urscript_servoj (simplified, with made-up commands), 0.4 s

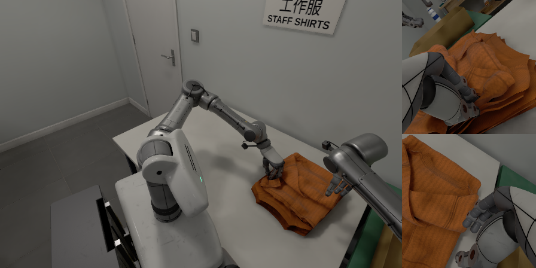R joints 85 57 -61 115 84 -94 75, 606 -143 188, -33 0 -94, 94 0 -33, 40, tips 14 22 134, 25 79 136, 7 79 135, -12 80 131. L joints 90 63 -94 117 114 -27 -27, 577 79 53, 2 -14 -99, -11 98 -14, 0, tips 17 -40 135, 25 -56 136, 10 -57 136, -11 -54 133. Torso joints 588. Base. Camera -3 -257 792, 40 67 -63, 85 -53 -2
right: servoj([1.4760, 0.9959, -1.0657, 2.0081, 1.4696, -1.6396, 1.3103])
right: rq_move(156)
right: set_thumb([0.014, 0.022, 0.134])
right: set_index([0.025, 0.079, 0.136])
right: set_middle([0.007, 0.079, 0.135])
right: set_ring([-0.012, 0.080, 0.131])
left: servoj([1.5755, 1.0925, -1.6351, 2.0416, 1.9837, -0.4797, -0.4686])
left: rq_move(254)
left: set_thumb([0.017, -0.040, 0.135])
left: set_index([0.025, -0.056, 0.136])
left: set_middle([0.010, -0.057, 0.136])
left: set_ring([-0.011, -0.054, 0.133])
set_torso([0.588])
set_base([0.000, 0.000, 0.0000])

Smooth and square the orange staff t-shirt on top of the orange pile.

right: set_thumb([0.014, 0.021, 0.134])
right: set_index([0.025, 0.080, 0.136])
left: servoj([1.5789, 1.1007, -1.6269, 2.0443, 1.9924, -0.4913, -0.4688])
left: rq_move(255)
left: set_thumb([0.023, -0.084, 0.112])
left: set_index([0.019, -0.030, 0.124])
left: set_middle([0.006, -0.043, 0.129])
left: set_ring([-0.011, -0.052, 0.132])
set_base([0.000, 0.000, 0.0001])
